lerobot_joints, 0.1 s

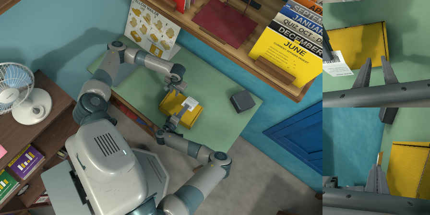R joints 61 -2 -125 103 -21 -93 24, 533 168 158, 90 36 -27, -25 -10 -96, 0. L joints 50 50 -66 112 64 -91 80, 524 292 147, 0 0 -100, -41 91 0, 28. Torso joints 839. Base. Camera 166 -136 1369, 18 30 -94, 86 -52 0
{"right_j1.pos": 61.4, "right_j2.pos": -1.8, "right_j3.pos": -125.1, "right_j4.pos": 102.8, "right_j5.pos": -20.7, "right_j6.pos": -93.1, "right_j7.pos": 23.7, "right_grip.pos": 0, "left_j1.pos": 50.4, "left_j2.pos": 50.4, "left_j3.pos": -66.3, "left_j4.pos": 111.6, "left_j5.pos": 64.4, "left_j6.pos": -91.4, "left_j7.pos": 79.7, "left_grip.pos": 22, "t1.pos": 838.6, "forward.pos": 0.0, "left.pos": 0.0, "turn_left.pos": 0.0}

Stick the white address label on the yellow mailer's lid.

{"right_j1.pos": 59.2, "right_j2.pos": -2.5, "right_j3.pos": -126.4, "right_j4.pos": 102.9, "right_j5.pos": -23.6, "right_j6.pos": -93.3, "right_j7.pos": 23.1, "right_grip.pos": 0, "left_j1.pos": 50.4, "left_j2.pos": 50.4, "left_j3.pos": -66.2, "left_j4.pos": 111.5, "left_j5.pos": 64.5, "left_j6.pos": -91.3, "left_j7.pos": 79.6, "left_grip.pos": 22, "t1.pos": 838.4, "forward.pos": -0.1, "left.pos": -0.1, "turn_left.pos": 0.0}
